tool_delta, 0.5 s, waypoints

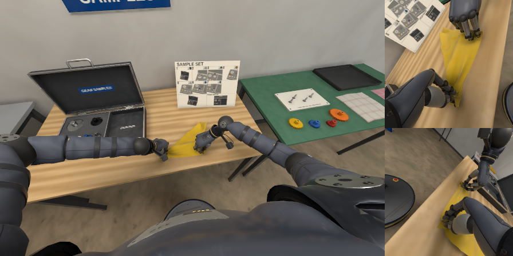R 57 666 322, -1 100 0, -96 -1 -27, 0, tips 15 44 124, 25 56 126, 6 60 124, -10 43 56, -22 42 51. L -158 664 295, -7 99 -13, -47 -15 -87, 0, tips 13 -40 125, 25 -47 125, 6 -52 125, -10 -43 56, -22 -42 51. Base. Head -13 54. Camera 682, 0 81 58, 100 0 0

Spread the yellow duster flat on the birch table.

R474495421500500504500t503520491i496489496m500492497r500501500l500500500 L485492419501500500500t505476490i495509496m499510495r500500499l501501501 B500500500
